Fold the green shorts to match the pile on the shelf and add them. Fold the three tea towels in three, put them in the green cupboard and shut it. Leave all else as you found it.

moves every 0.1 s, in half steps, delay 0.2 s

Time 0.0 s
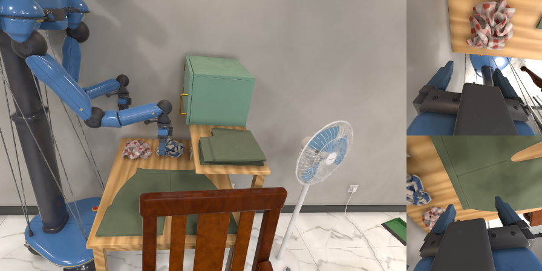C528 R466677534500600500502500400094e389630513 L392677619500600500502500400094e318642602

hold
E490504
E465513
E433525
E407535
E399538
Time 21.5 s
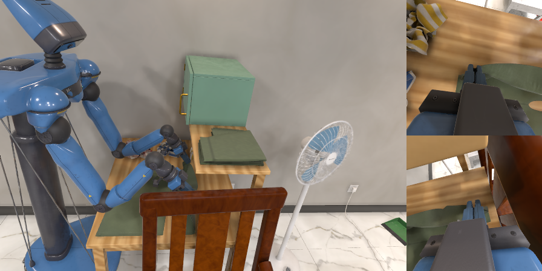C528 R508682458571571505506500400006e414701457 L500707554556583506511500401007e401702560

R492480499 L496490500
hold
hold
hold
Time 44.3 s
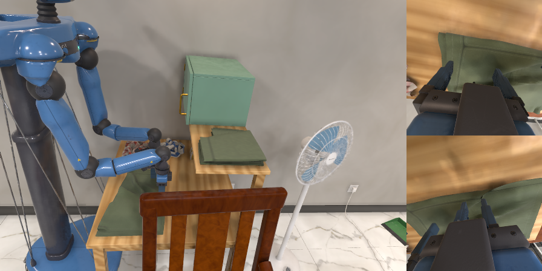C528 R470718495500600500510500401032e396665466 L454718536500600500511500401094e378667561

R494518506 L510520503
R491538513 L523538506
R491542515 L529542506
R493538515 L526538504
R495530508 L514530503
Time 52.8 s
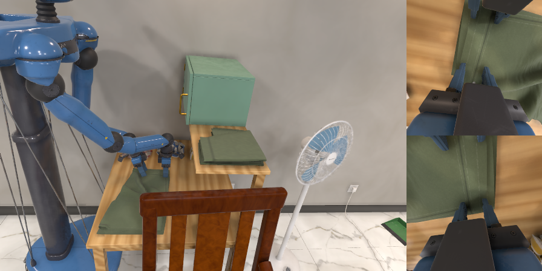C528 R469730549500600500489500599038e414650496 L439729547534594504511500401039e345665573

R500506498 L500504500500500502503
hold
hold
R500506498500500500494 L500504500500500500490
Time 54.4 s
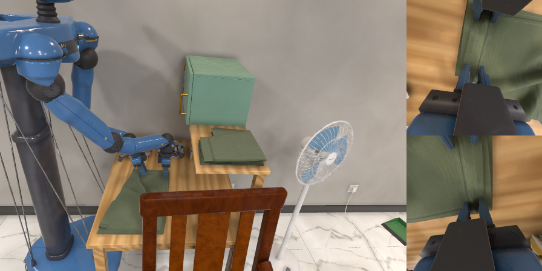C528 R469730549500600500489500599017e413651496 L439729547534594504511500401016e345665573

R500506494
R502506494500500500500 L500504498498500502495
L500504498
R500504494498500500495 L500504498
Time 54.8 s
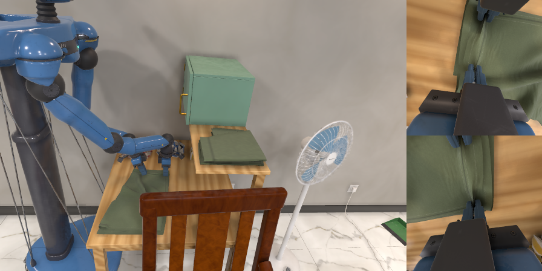C528 R469730548500600500489500599007e413651495 L439729546534594504511500401002e345666573

L500504496
R502504494
hold
hold
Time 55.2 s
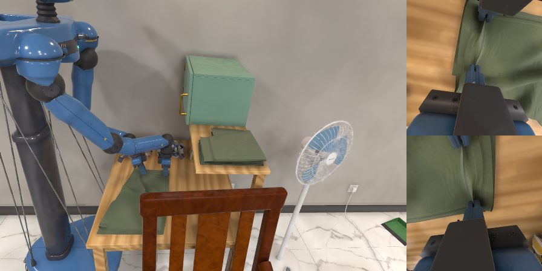C528 R469730548500600500489500599003e413651495 L439729545534594503511500401002e346666573

hold
R500504500500500500510 L498504502500500500511
R500504502500500500523 L498502504500500500524
R500502504 L498502506
R498500506500500500530 L499500508500500502537
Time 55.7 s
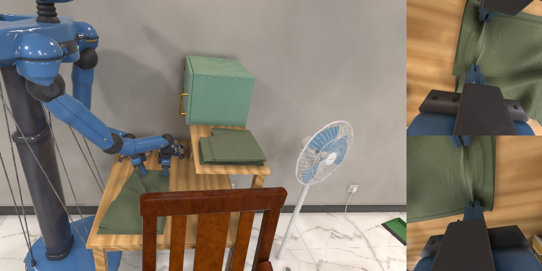C528 R469730548500600500489500599010e413651495 L439729546535594503511500401002e345665573

R499494508498500500500 L499494508
R499488508496500498514 L499488508496500500533
R499484512494500498500 L499484510494500498500
R497484514492500499505 L499484514494500498509
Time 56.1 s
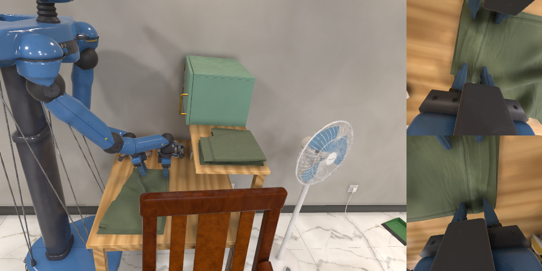C528 R469729549500600499489501599052e413650496 L439728547534594502511498401048e344665573

R496490520492500499500 L497492518492500499500
R494498525492500501505 L498498522492500499505
R496506524492500501500 L498504524492500501500
R498508522494500498500 L498508520494500500500
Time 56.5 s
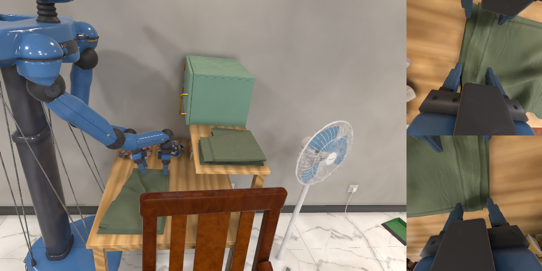C528 R468727553501600494489506599062e414648500 L438726550535594497511493401061e341665572

R497512512 L497514512
R498516504 L498516504
R500514500500500500500 L500514500
R500510500 L500510500
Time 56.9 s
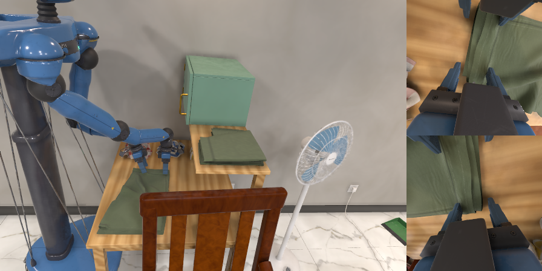C528 R467729557501599490489510599062e417641507 L438728554535594494511490401062e339664570

R500506500 L500506500
hold
hold
R500504498500500500492 L500502498498500500492
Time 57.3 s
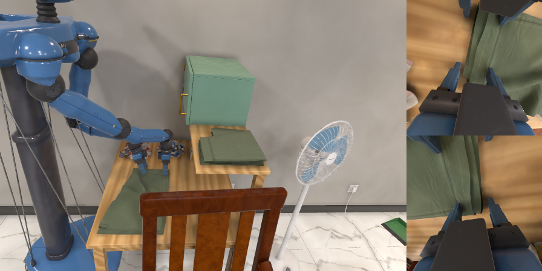C528 R467731557501599490489510599062e419639508 L438730554535594494511490401062e339664570

R500504498498500500484 L500502498498500500485
R500504494 L502502494496500500500
R501504490496500500477 L501502492494500500476
R501502490496500500500 L501502490494500498500
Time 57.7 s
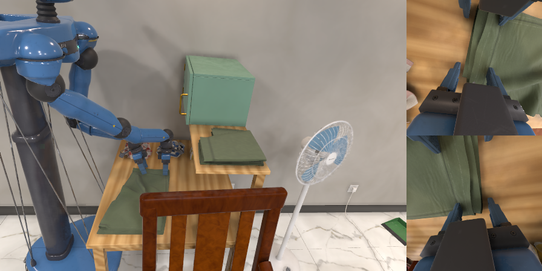C528 R467731556501599489489511599047e419639509 L438730554535594493511489401048e339664570

R501502490496500498490 L501502490494500498490
R501502490496500498490 L501502488494500500490
R499502490496500500491 L501502490496500500490
R501504490496500500500 L501502490494500498500
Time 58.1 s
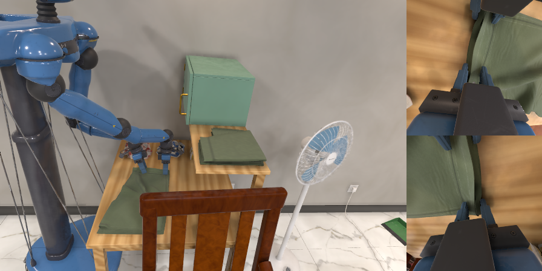C528 R468731555502599486489514598029e419639509 L438730552535593490511485402029e339664570

R501504490496500500491 L503502490494500498490
R501504488496500500490 L503504490494500500500
R501506488496500500492 L501504490496500500490
R501506488496500500493 L501504490494500500490
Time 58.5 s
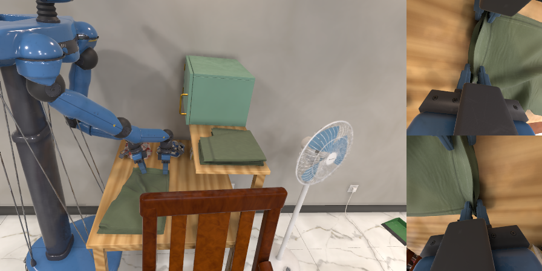C528 R468731553502599483489517598014e419638509 L438730550536592487511482402020e339664570

R501508486494500498495 L501504490494500500494
L502504494496502500494
R501510492 L500506496498502500494
hold
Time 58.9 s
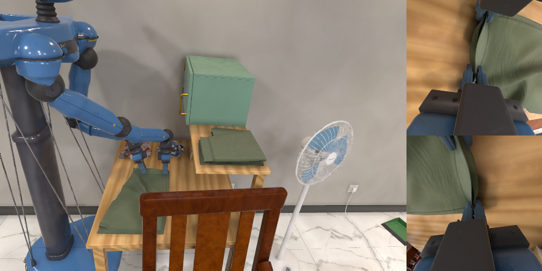C528 R468730551503598480489520597008e420638509 L439730548537592483511478403012e339664569

L498506500500500502495
L498506500500500504495
hold
hold
